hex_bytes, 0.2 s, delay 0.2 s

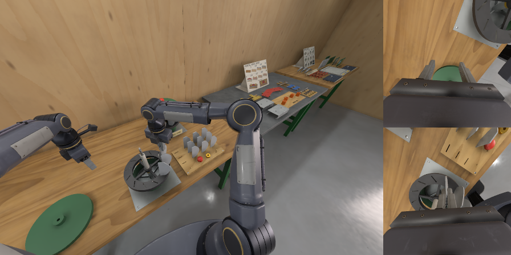R -144 488 401, 0 100 1, 94 1 -33, 2. L -454 495 323, 1 100 0, 78 -1 -63, 60. Base. Camera 672, 0 66 75, 100 0 0

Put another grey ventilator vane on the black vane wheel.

80381283A800800800FFB800800800800800800741800800800
